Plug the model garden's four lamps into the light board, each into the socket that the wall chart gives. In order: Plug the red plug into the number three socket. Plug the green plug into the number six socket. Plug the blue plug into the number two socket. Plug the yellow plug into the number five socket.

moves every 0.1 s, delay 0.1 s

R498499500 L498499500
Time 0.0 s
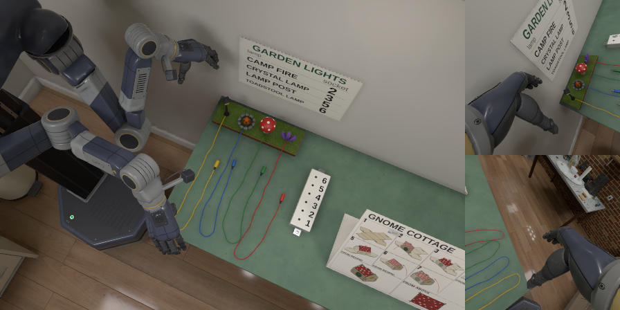C571 R462762286508599507525505403096t515488623i521606624m504606625r487607622l472604602e387735347 L473752400506600498411504455096t515512623i521394624m504394625r487393622l472396602e424766357

Rm500498500
Ri498500500m500481499r500489501l500498501
Ri496500500m500456485r500458494l502476507
Ri495500500m502445462r502437467l506446496
R499500499m502460457r503450448l507440468
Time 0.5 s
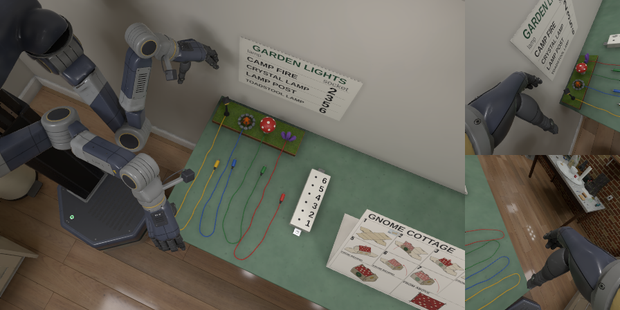C571 R462762286508599507525505403085t515488623i518605624m504571617r487576620l473588608e387735348 L473752400506600498411504455096t515512623i521394624m504394625r487393622l472396602e424766357

Ri498500500m502483470l505463455
Rl501490465
Rm500499494l500500486
Rm500500495r500501495l500501494
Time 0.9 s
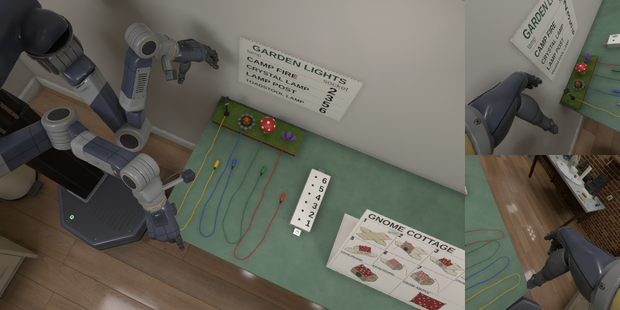C571 R462762286508599507525505403072t515488623i515605624m506543579r490539571l478538564e387735347 L473752400506600498411504455096t515512623i521394624m504394625r487393622l472396602e424766357

R498499500 B500499502
B501495506
B501491513
B502486519
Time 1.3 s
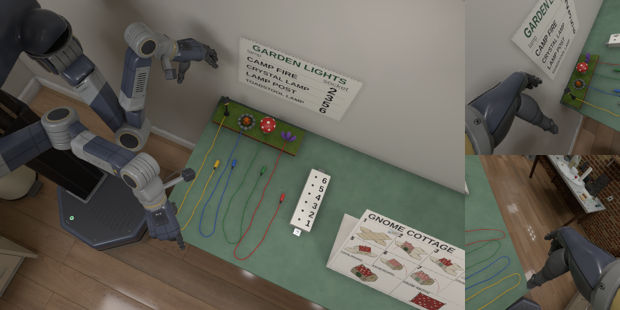C571 R462762287508599507526505404072t515488623i515606624m506543574r490540566l479539560e386735347 L472752401506600498411504454096t515512623i521394624m504394625r487393622l472396602e424766357

B502482525
B503477532
B504473538
B505469543
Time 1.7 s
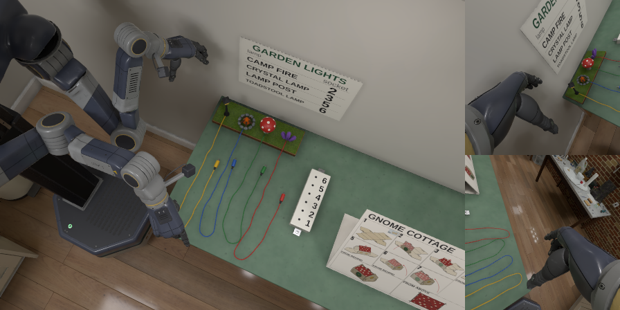C571 R464762289507599508535505406072t515488623i515606624m506543574r490540566l479539560e384735343 L465752404506600498415504447096t515512623i521394624m504394625r487393622l472396602e421766356

B505466548
B506462554
L499499499 B507459559
B507455563
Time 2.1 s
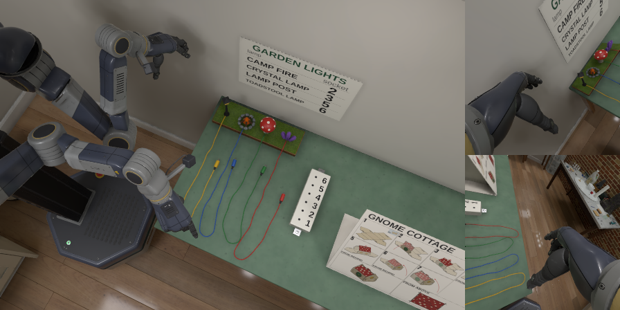C571 R468762293506599509547505412072t515488623i515606624m506543574r490540566l479539560e380735336 L453752407506600499423504436096t515512623i521394624m504394625r487393622l472396602e415766354

B508452566
B509450570
B510448574
B510446577
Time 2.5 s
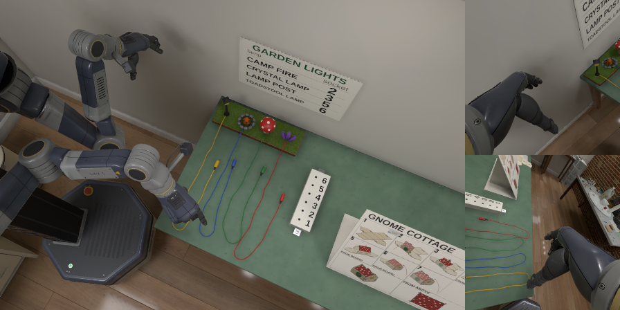C571 R471762301504599510566505425072t515488623i515606624m506543574r490540566l479539560e377735324 L431752408506600501440504420096t515512623i521394624m504394625r487393622l472396602e407766349

B510444579
B510443581
B511442582
B511441583
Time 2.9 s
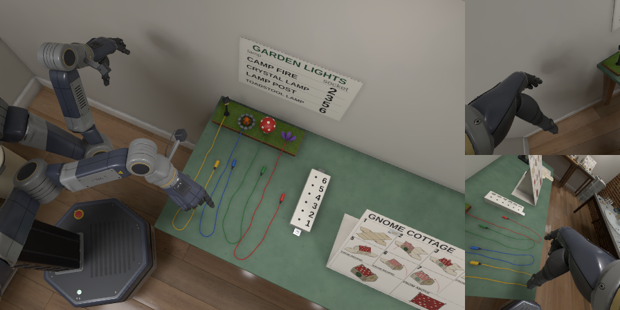C571 R474762311502599511582505443072t515488623i515606624m506543574r490540566l479539560e377735310 L408752405506600502461504408096t515512623i521394624m504394625r487393622l472396602e400766341

B511441584
B511441584
B511442583
B511442581
